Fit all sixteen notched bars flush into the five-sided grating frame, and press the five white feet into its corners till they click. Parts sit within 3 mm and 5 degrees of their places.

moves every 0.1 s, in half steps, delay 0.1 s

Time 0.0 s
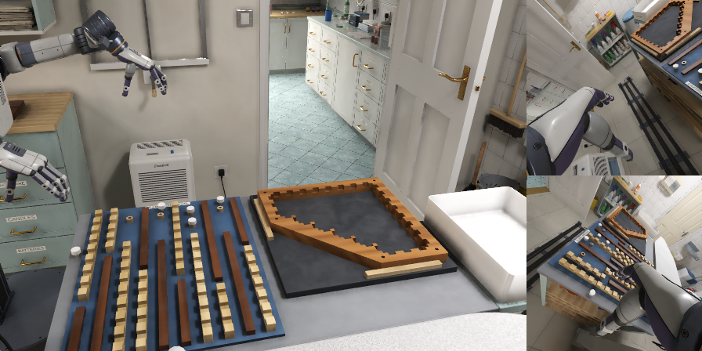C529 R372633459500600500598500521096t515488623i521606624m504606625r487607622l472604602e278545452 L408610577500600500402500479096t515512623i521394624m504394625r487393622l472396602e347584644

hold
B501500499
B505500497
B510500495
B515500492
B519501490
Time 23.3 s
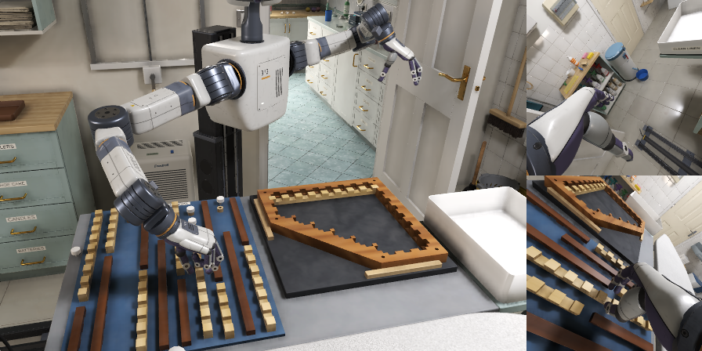C529 R466666436500600500597500523024t515528624i524566625m507566625r490540566l479539559e407609498 L616610614500600500405500531096t515512623i521394624m504394625r487393622l472396602e598591700

hold
R499502516
R495504533
R493510544
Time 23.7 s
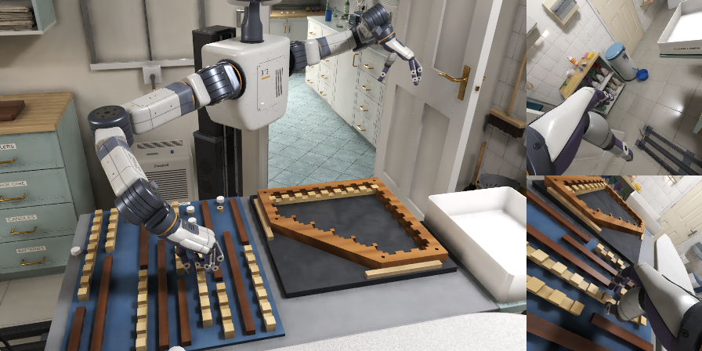C529 R466666438500600500597500523024t515528624i524566625m507566625r490540566l479539559e404610500 L616610614500600500405500531096t515512623i521394624m504394625r487393622l472396602e598591700

R494516541
R496526527
R498534511t500505500i500496500m500495500
R500526502
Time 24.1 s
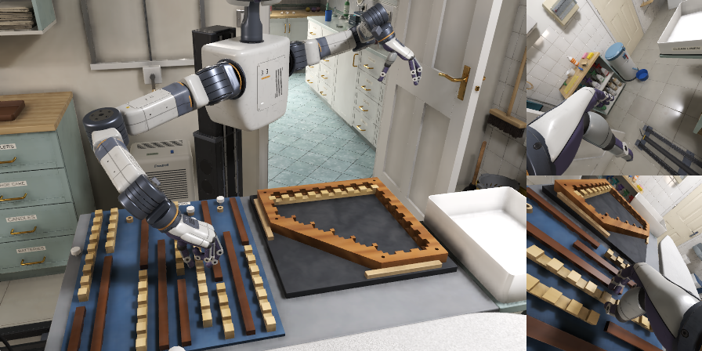C529 R465669445500600500597500523024t515528624i524566625m507566625r490540566l479539559e401613504 L616610614500600500405500531096t515512623i521394624m504394625r487393622l472396602e598591700

R502512500i500496500m500495500
Rt499500500i500501500m500499500
Rt500507498i500498499m500497498r500500499l500500499
Rt501515495i499494498m499494497r500500497l500500497
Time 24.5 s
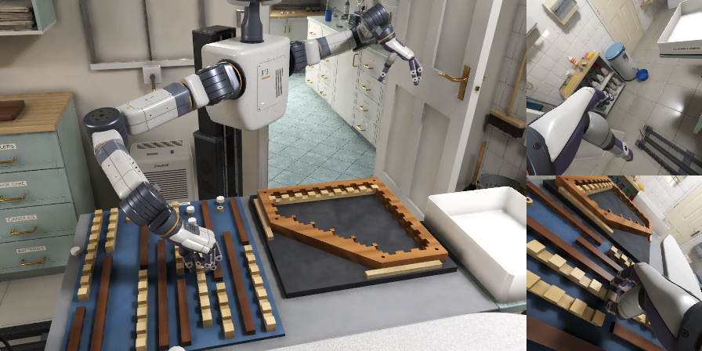C529 R465672445500600500597500523017t515531625i524563625m507562626r490540566l479539559e401613504 L616610614500600500405500531096t515512623i521394624m504394625r487393622l472396602e598591700

Rt502520493i499491497m499491496l501500497
Rt502517494r500500497
R500488500t502517494m500491496r500500497l501501498
R500468500l501500498
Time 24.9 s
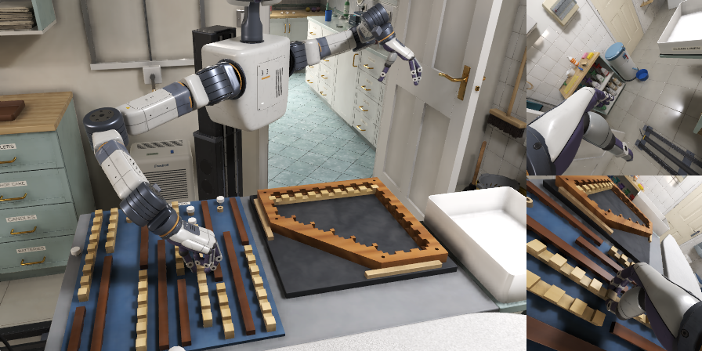C529 R465672445500600500597500523013t515534624i524562625m506561625r490540562l479539556e401613504 L616610614500600500405500531096t515512623i521394624m504394625r487393622l472396602e598591700

R509446503500504500500r500500497l500500498e497506505
R523426504500508500500r500501497l500500498e498504502
R550424508500516498500
R579442514499526494500r500501498l500501498
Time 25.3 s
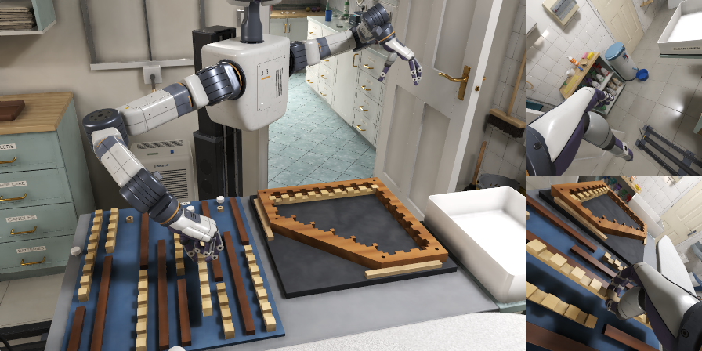C529 R467663445500600500598500520013t516534624i524562625m507561625r490540559l479540554e400613505 L616610614500600500405500531096t515512623i521394624m504394625r487393622l472396602e598591700

R602466520501534492500
R611484521501538492500
R613494524499538492500r500501499l500501499
R612498527499540492500
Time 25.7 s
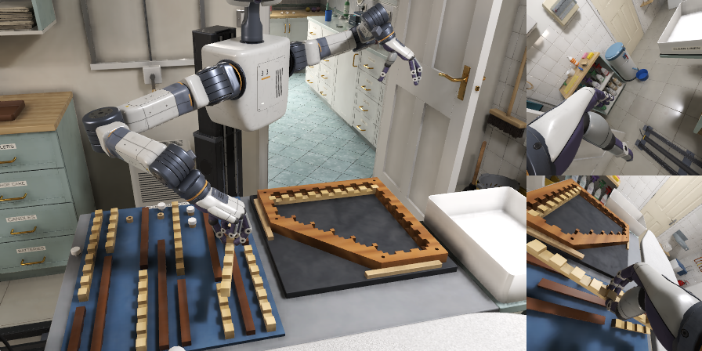C529 R488654449505600499600495495013t516534624i524562625m507561625r490541558l479541552e403610502 L616610614500600500405500531096t515512623i521394624m504394625r487393622l472396602e598591700

R604500532499540492500e519484479
R599500539498540490500r499501499e525486476
R594500544496538490500
R589500549496538490500
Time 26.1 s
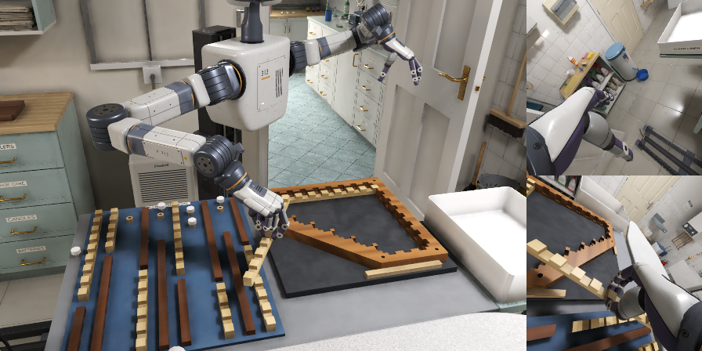C529 R507654455508600497595491471013t516534624i524562625m507561625r490542557l478541551e406607498 L616610614500600500405500531096t515512623i521394624m504394625r487393622l472396602e598591700

R581500554497538492500
R576500559497540492500
R571500564497540492500
R565498567497540492500
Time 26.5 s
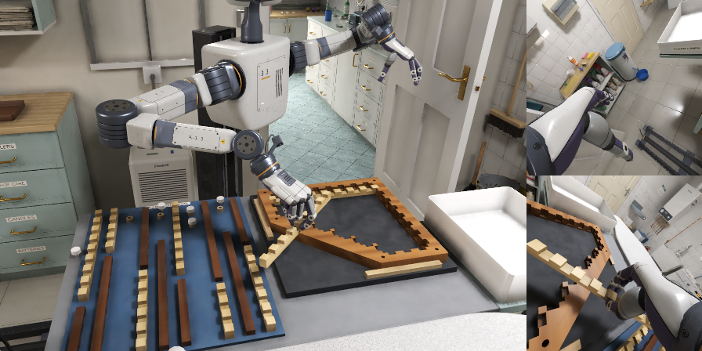C529 R526654467512599491582485444013t516534624i524562625m507561625r490542556l478542551e419600488 L616610614500600500405500531096t515512623i521394624m504394625r487393622l472396602e598591700

R560498571495540493500e602460451
R555498576495540493500e622458454
R549498581495540493500e639458460
R542500586495540493500
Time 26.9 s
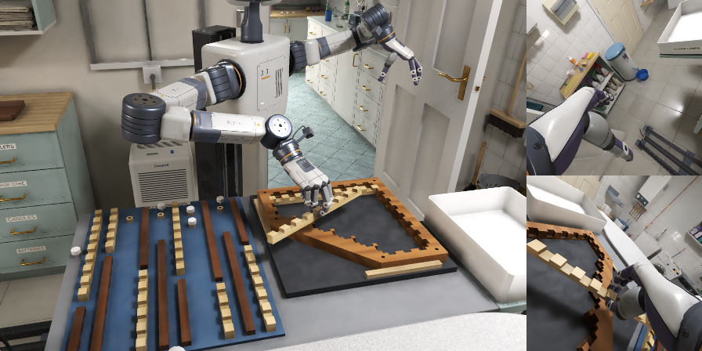C529 R538654482514598484562479425013t516534624i524562625m507561625r490542556l478542551e442592479 L616610614500600500405500531096t515512623i521394624m504394625r487393622l472396602e598591700

R539500593495540493500
R534504596497540494500e680488500
R529508595497538496500e681500520
R527512593495536497500e676500535
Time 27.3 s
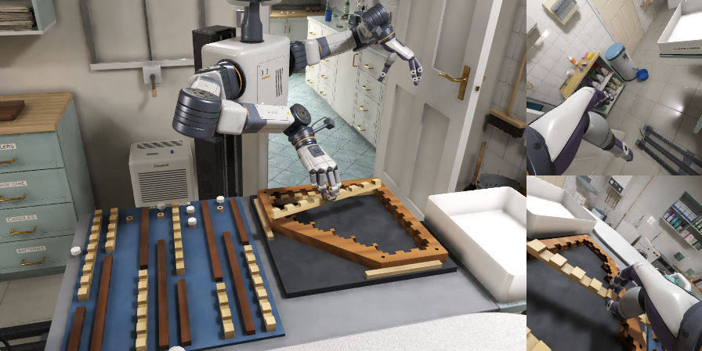C529 R544654498514597478541474413013t516534624i524562625m507561625r490542556l478542551e468590477 L616610614500600500405500531096t515512623i521394624m504394625r487393622l472396602e598591700

R522520575496530499500e649496545
R514528548498520500500e604490542
R506528523500512500500e559490529
R501516508e522498511
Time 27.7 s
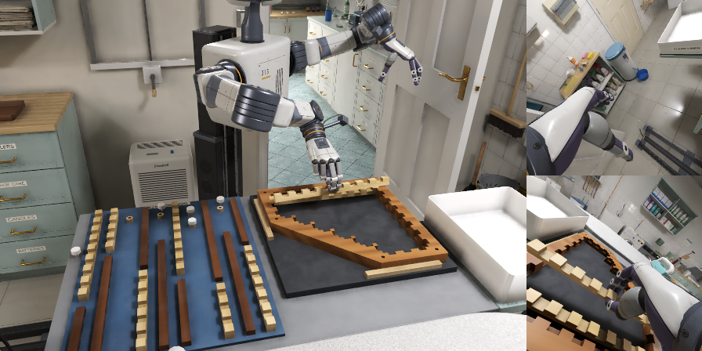C529 R549659514510595472521470407013t516534624i524562625m507561625r490542556l478542551e500589486 L616610614500600500405500531096t515512623i521394624m504394625r487393622l472396602e598591700

hold
hold
hold
hold
